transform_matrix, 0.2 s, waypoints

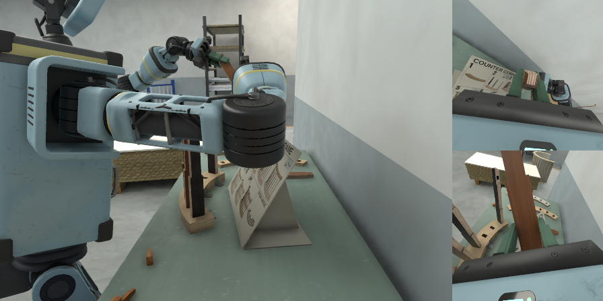R 510 -188 362, 60 71 -38, 79 -45 40, 39. L 537 -43 486, 37 -87 -32, -59 -48 64, 18. Base. Camera -141 -860 471, 61 74 -27, 77 -64 -2
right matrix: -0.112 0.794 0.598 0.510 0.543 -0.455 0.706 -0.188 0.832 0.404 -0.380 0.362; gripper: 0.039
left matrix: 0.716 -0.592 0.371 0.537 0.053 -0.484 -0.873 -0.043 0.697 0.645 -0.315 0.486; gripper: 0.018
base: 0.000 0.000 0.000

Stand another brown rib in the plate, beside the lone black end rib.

right matrix: -0.113 0.793 0.599 0.510 0.543 -0.456 0.705 -0.188 0.832 0.405 -0.378 0.362; gripper: 0.029
left matrix: 0.716 -0.590 0.372 0.537 0.054 -0.485 -0.873 -0.043 0.696 0.645 -0.315 0.486; gripper: 0.000
